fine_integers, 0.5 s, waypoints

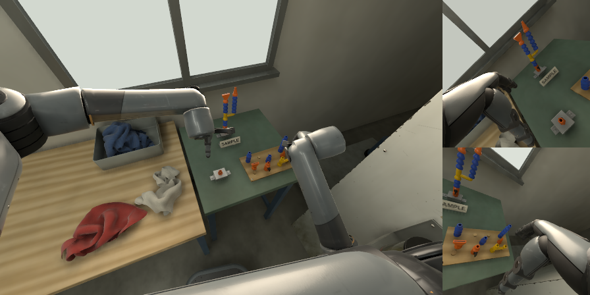R 466 -365 1021, 3 -4 -100, 88 -47 4, 96, tips 17 -13 122, 29 106 123, 6 107 125, -18 107 121. L 569 -31 1033, 0 0 -100, -100 0 0, 96, tips 17 13 122, 29 -106 123, 6 -107 125, -18 -107 121. Base. Head -10 51. Camera 125 -13 1542, 62 -11 -78, -17 -98 0
46620,-36463,102078,26533,15936,138,9600,1685,-1272,12193,2906,10597,12349,560,10700,12461,-1797,10680,12108,56865,-3146,103256,-22221,22207,6,9600,1685,1262,12196,2906,-10596,12350,560,-10688,12460,-1799,-10703,12099,0,0,0,-1749,8885

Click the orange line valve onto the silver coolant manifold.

54084,-31043,96562,27348,14188,164,9600,1682,-1266,12195,2905,10593,12350,560,10697,12462,-1797,10676,12109,56905,-3098,103266,-22221,22207,4,9600,1683,1260,12197,2905,-10594,12350,560,-10686,12460,-1800,-10705,12098,2,0,-1,-1777,8880
